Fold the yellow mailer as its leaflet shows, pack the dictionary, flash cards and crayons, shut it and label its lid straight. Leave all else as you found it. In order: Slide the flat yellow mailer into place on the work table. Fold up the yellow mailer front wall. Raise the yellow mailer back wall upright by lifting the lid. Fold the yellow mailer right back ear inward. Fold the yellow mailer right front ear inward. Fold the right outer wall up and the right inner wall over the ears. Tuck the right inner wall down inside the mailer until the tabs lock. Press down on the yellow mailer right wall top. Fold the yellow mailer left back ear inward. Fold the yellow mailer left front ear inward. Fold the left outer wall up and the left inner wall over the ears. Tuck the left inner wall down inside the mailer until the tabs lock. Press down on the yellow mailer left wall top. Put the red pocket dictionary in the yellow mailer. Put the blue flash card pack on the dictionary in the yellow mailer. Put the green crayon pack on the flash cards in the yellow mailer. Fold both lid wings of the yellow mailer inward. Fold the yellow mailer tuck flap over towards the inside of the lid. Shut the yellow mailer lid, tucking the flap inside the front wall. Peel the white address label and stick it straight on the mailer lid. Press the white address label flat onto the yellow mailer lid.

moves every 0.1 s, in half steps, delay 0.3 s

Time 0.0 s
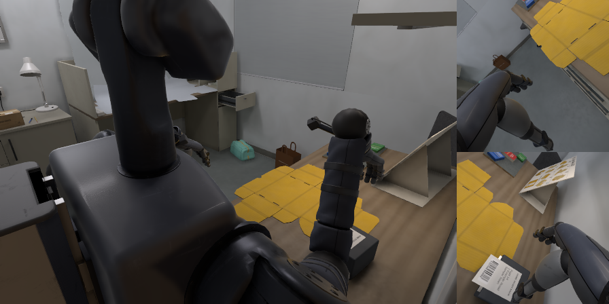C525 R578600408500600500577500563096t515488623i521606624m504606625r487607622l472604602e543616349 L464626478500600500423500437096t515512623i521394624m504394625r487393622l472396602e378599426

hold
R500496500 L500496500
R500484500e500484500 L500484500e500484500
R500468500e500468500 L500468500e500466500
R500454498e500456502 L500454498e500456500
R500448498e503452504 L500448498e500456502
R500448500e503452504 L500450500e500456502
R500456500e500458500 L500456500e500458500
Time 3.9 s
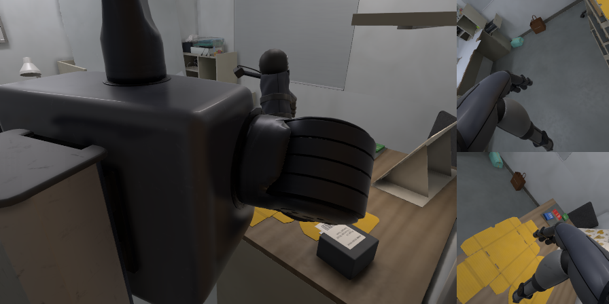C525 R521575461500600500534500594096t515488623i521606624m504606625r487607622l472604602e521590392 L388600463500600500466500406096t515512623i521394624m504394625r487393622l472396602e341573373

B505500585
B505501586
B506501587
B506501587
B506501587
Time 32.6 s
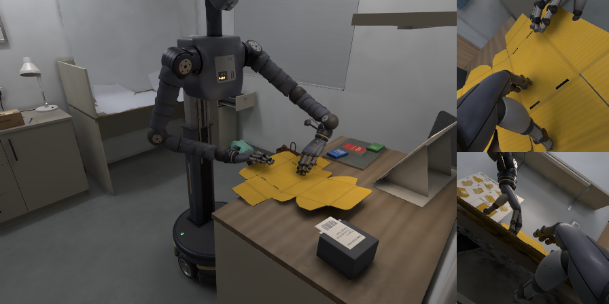C525 R536653527570557458549418470096t515488623i521606624m504606625r487607622l472604602e416617540 L584652524500600499578501563096t516512623i521394624m505394625r487393622l472396602e587592612

L500530502m498500502
hold
Lt500499501
Lm497499503
hold
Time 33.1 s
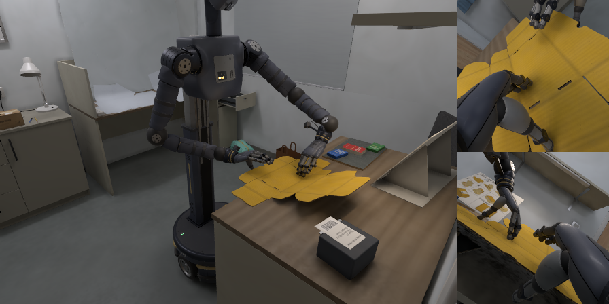C525 R535653527570557458549418471096t515488623i521606624m504606625r487607622l472604602e416617540 L584653524499600497578503563096t515513622i521394624m505394624r487393622l472396602e587593612

Lt500498500m497498503
R504500497 Lt500497500
hold
Lm496498502
Lt500497501
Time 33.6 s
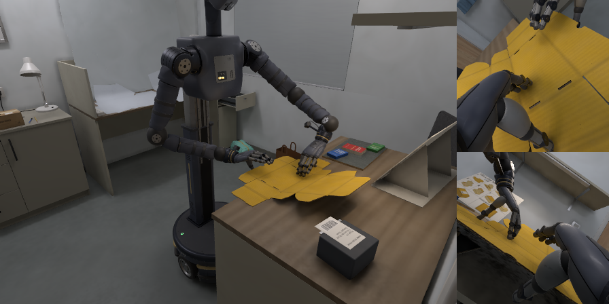C525 R535653527570557458549418471096t515488623i521606624m504606625r487607622l472604602e416617540 L584653524498600496578504563096t515514622i521394624m505394625r487393622l472396602e587593612

Lt500497501m496499501
hold
R503502495 Lt500496502
R504494489500498500500
R503482483
R501472484503500504500 Lt500496501
R503470491505502507500 Lm496498501
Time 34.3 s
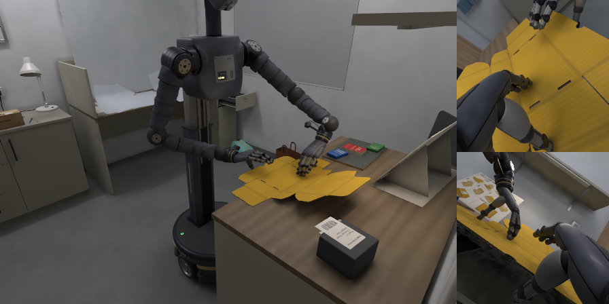C525 R536652527571557458549418471096t515488623i521606624m504606625r487607622l472604602e416617540 L584653525498600497578504563096t515513623i521394624m504394625r487393622l472396602e587593612

R504464489506506511500
R508458487509508515500
R513454480513510518500t500503501
R520450472515510520500 Lt500496501
R525454465516512522500t500507502
